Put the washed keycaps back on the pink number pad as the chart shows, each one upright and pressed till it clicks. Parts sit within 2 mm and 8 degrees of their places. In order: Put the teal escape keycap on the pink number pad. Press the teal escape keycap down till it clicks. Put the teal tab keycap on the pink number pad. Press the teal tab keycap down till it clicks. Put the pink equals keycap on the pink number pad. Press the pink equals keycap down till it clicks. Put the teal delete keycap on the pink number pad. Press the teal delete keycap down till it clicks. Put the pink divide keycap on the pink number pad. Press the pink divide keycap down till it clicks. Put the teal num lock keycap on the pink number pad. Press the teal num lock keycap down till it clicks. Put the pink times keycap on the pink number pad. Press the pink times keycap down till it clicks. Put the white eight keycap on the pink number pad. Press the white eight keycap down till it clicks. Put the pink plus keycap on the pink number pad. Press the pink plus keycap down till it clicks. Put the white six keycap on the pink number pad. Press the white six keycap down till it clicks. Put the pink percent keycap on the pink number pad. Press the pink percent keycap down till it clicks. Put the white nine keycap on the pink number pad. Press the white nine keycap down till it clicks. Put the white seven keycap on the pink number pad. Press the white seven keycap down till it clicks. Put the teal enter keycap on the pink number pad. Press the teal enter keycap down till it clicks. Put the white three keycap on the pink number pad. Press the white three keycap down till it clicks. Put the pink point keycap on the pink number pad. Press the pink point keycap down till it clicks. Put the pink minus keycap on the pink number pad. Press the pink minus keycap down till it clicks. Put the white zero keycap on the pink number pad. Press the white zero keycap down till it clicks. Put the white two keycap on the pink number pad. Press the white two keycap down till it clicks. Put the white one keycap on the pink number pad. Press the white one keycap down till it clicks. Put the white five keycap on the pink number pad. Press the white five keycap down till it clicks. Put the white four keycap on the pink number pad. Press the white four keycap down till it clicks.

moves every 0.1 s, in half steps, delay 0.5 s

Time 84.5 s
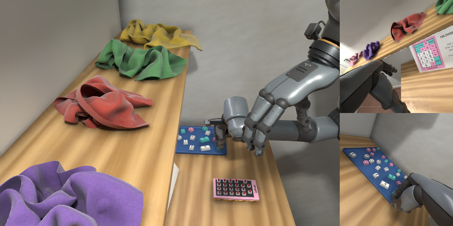C528 R539662494500600500490500600000t517540624i524551625m506544572r487540565e631626465 L544574370501600500595499532096t517513622i529394623m506393625r482393621e609536298

Ri501511500m500500502
Ri501508499
Ri500504499
R500500502500502500500
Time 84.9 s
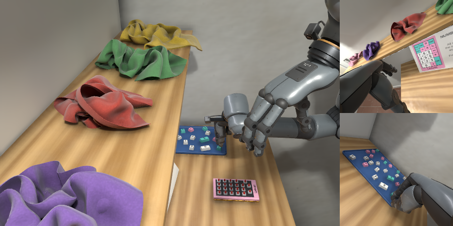C528 R539658494500600500490500600000t517536624i524554626m506544574r487540565e631625469 L544574370501600500595499532096t517513622i529394623m506393625r482393621e609536298

R499504515500518502500
R498510535501544504500
R500518547498568502500
R507524541498582500500
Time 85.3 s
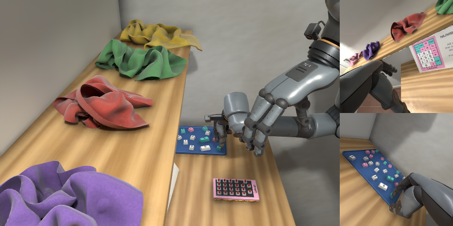C528 R539658494500600500490500600009t517529624i525564625m506544575r487540567e630625469 L544574370501600500595499532096t517513622i529394623m506393625r482393621e609536298

R512528526500580498500
R515524511501562496500e443494465
R511512502501536496500
R505504497502514498500
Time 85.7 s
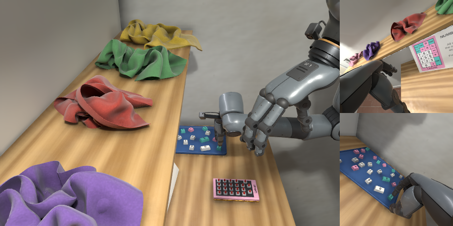C528 R539660501498600500520501598010t517528624i525565625m506544575r487540567e623626465 L544574370501600500595499532096t517513622i529394623m506393625r482393621e609536298

R502500500
R500500500500500500500
hold
R498500502500498500500
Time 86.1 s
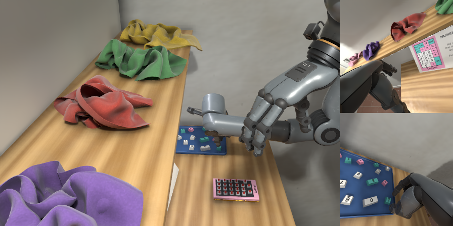C528 R541665504500600499561501579010t517528624i525565625m506544575r487540567e611625458 L544574370501600500595499532096t517513622i529394623m506393625r482393621e609536298

R496502509500492500500
R495506513500488500500
R496516509
R498524502
R500524500
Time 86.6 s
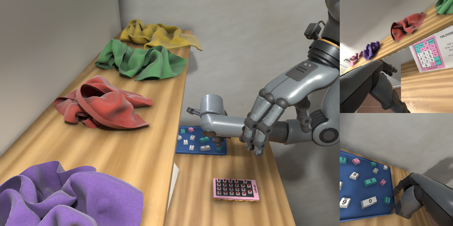C528 R542665504500600500562500578010t517528624i525565625m506544575r487540567e611625458 L544574370501600500595499532096t517513622i529394623m506393625r482393621e609536298

R500516500
R502508500
hold
hold
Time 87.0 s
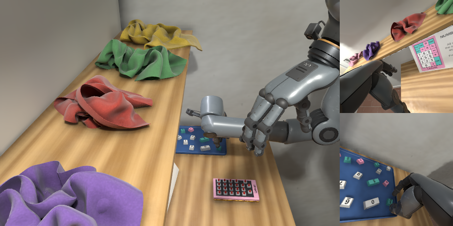C528 R541669506500600500558500581010t517528624i525565625m506544575r487540567e612625460 L544574370501600500595499532096t517513622i529394623m506393625r482393621e609536298

Rt500502500i500498500
Rt500506500i499494500
hold
R500500500t500505500i499494500
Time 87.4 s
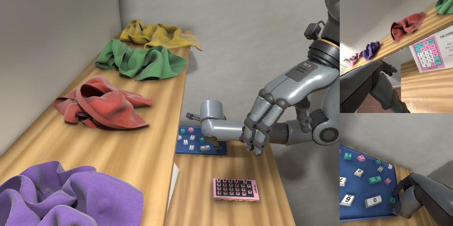C528 R541670506500600500558500581010t517528624i525565625m506544575r487540567e612625459 L544574370501600500595499532096t517513622i529394623m506393625r482393621e609536298

Rt500504500i499494500
Rt500501500i500498499
Rt501501499i500497498m500500499r500500499
Rm500500498r500500498
Rt501502499i500498499
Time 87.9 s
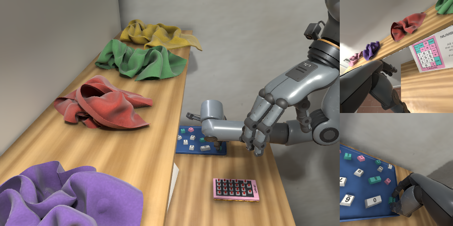C528 R541670506500600500558500581002t517533624i525560625m506544575r487540567e612625459 L544574370501600500595499532096t517513622i529394623m506393625r482393621e609536298

Ri500499500m500500498
hold
R500490500
R500478500
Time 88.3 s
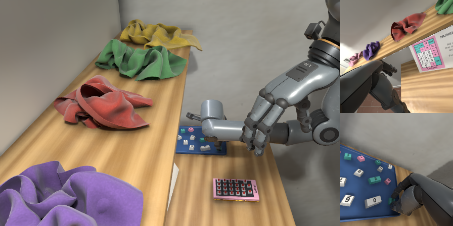C528 R541670506500600500558500581001t517533624i524557625m506544574r487540566e612625459 L544574370501600500595499532096t517513622i529394623m506393625r482393621e609536298

R500478498500494500500t500501500i500498499r500501499
R499486496500488500500
R500488490500474500500t500501501i500498501m500500503r500500502
R498484482500458500500t500503501i500498501
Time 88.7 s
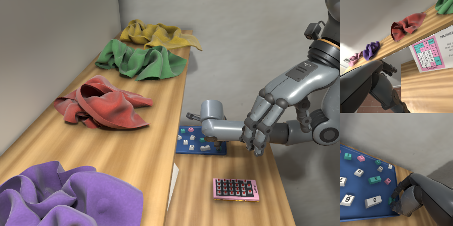C528 R541670506500600500558500581001t517534623i524558625m506544572r487540565e612625459 L544574370501600500595499532096t517513622i529394623m506393625r482393621e609536298

R497482470500442500500t500504500i500496500
R495482460500432500500t500506500i500495500r500500501e566504522
R493484459500430502500t500503499i500497499e568498548
R496492474500456500500t500502499i500497499m500500498r500500499e542496542
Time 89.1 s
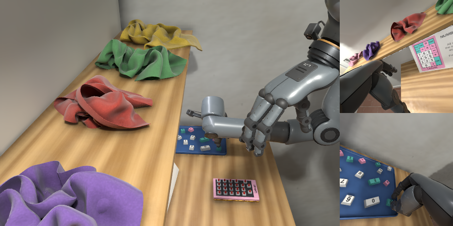C528 R540666505500600500552500585000t517535623i524555624m506544572r487541564e615625460 L544574370501600500595499532096t517513622i529394623m506393625r482393621e609536298

Rt500503499i500497499r500500498
Rm500500498
hold
Rm500500499r500500499
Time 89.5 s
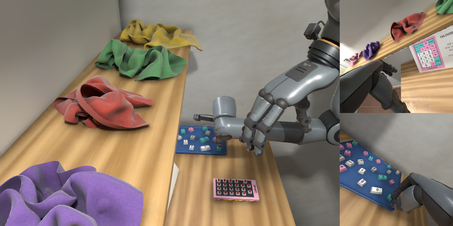C528 R540663498500600501510499599000t517539624i524552625m506544575r487540566e628626465 L544574369501600500595499532096t517513622i529394623m506393625r482393621e609536298

hold
R502494500t501501500i500498500
R500480500t500497500i500503500m500500501r500500501e498496521
R500474500t500491500i501512501m500500502r500500502e499494531
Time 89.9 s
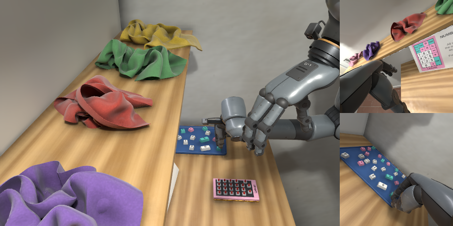C528 R539662496500600500498500600000t516540624i524551625m506544573r487540565e629626467 L544574370501600500595499532096t517513622i529394623m506393625r482393621e609536298

Rt500489500i501514501m500500502r500500503
R500496502i501510500m500500502r500500502
hold
hold
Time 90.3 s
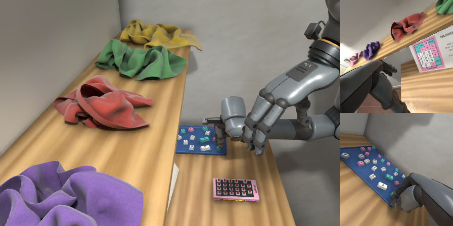C528 R539661496500600500498500600000t517539624i524552625m506544572r487540564e629625469 L544574370501600500595499532096t517513622i529394623m506393625r482393621e609536298

hold
R498500502500502502500
R495498515501516504500e486504485
R493500534501536506500e466506465
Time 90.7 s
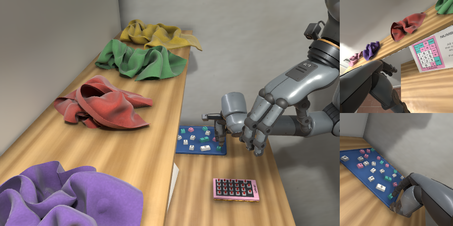C528 R539658496500600500498500600009t517529624i525564625m506544575r487540567e629625471 L544574370501600500595499532096t517513622i529394623m506393625r482393621e609536298

R495508542501552506500e447506446
R502520536500560502500e438502434
R513530520498560498500e438496432
R516534500497550495500e448492440
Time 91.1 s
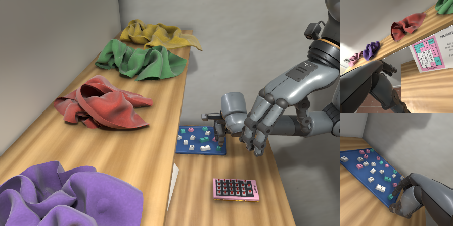C528 R539658498499600501503499600010t517528624i525565625m506544575r487540567e628625470 L544574370501600500595499532096t517513622i529394623m506393625r482393621e609536298

R514526491499534494500e464492457
R508514492499516496500e483496477
hold
hold
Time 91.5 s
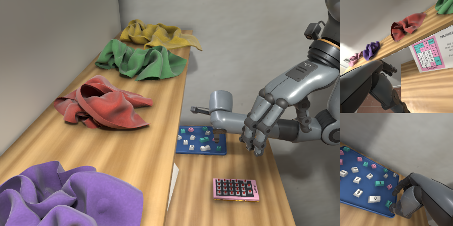C528 R539662505497600501543501590010t517528624i525565625m506544575r487540567e615626457 L544574370501600500595499532096t517513622i529394623m506393625r482393621e609536298

R500500502
R497508507502498500500
R496518511500496500500
R498526509500496500500
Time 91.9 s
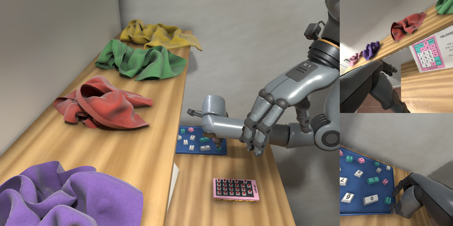C528 R541666504500600500556500583010t517528624i525565625m506544575r487540567e611625451 L544574370501600500595499532096t517513622i529394623m506393625r482393621e609536298

R500526502
R500516500
hold
hold
hold
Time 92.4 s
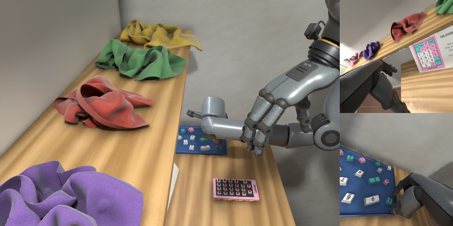C528 R541669506500600500555500584010t517528624i525565625m506544575r487540567e611625453 L544574370501600500595499532096t517513622i529394623m506393625r482393621e609536298

Rt500507500i499494500
hold
Rt500507500i499493500
Rt500506500i499493500
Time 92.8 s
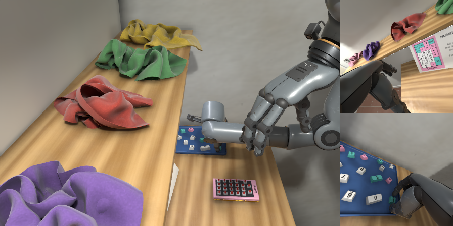C528 R541671506500600500554500584010t517528624i525565625m506544575r487540567e611625453 L544574370501600500595499532096t517513622i529394623m506393625r482393621e609536298

Rt501502499i500496499m500500499r500500499
Ri500497498m500500498r500500498
hold
Ri500498499m500500498r500500498
hold
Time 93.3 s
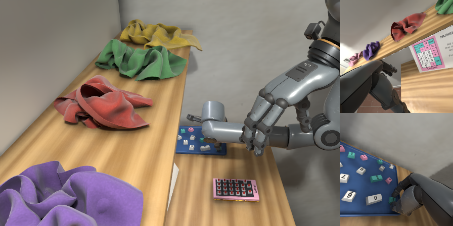C528 R541671506500600500554500584002t516534624i525560626m506544575r487540567e611625453 L544574370501600500595499532096t517513622i529394623m506393625r482393621e609536298

hold
hold
hold
Rt500501500i500499500
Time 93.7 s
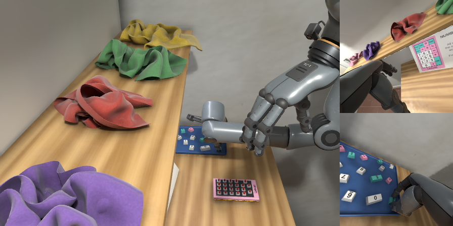C528 R541671506500600500554500584002t517533624i525559625m506544573r487540565e611625453 L544574370501600500595499532096t517513622i529394623m506393625r482393621e609536298

Rt500499500i500499500
Ri500501500
Rt500498500i500502500
Rt500498500i500503500
Rt500497500i500504500
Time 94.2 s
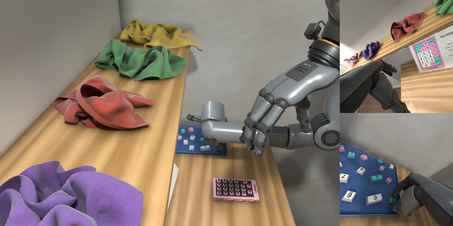C528 R541671506500600500554500584003t517533624i525560626m506544572r487540564e611625453 L544574370501600500595499532096t517513622i529394623m506393625r482393621e609536298

Rt500497500i500504500m500500501r500500501
Rm500500502r500500502
hold
hold
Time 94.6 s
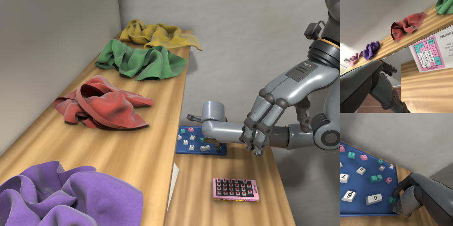C528 R541671506500600500554500584005t516531624i525562626m506544572r487540564e611625453 L544574370501600500595499532096t517513622i529394623m506393625r482393621e609536298

Ri500499500m500500501r500500501
hold
hold
R500502500
R500504500
